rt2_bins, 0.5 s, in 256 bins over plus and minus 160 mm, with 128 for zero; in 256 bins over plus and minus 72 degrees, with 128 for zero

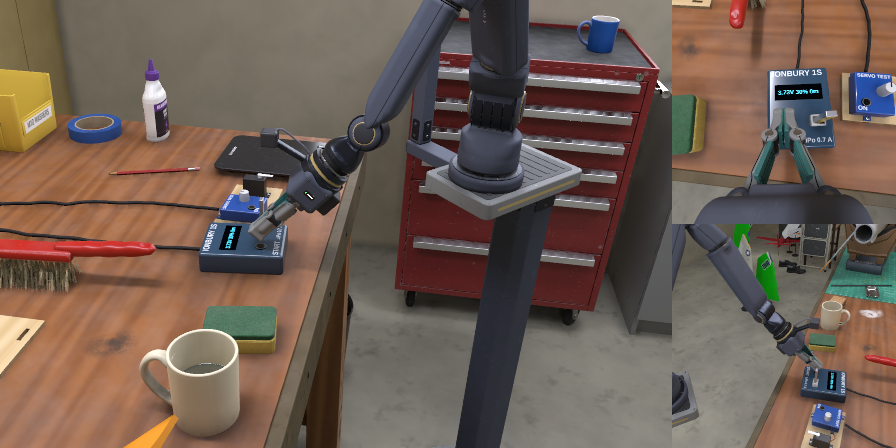R 536 -66 69, 54 -42 -73, -61 -79 0, 0. Camera 995 722 604, -53 -69 -50, -80 59 3

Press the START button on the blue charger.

0 128 129 121 128 128 128 254
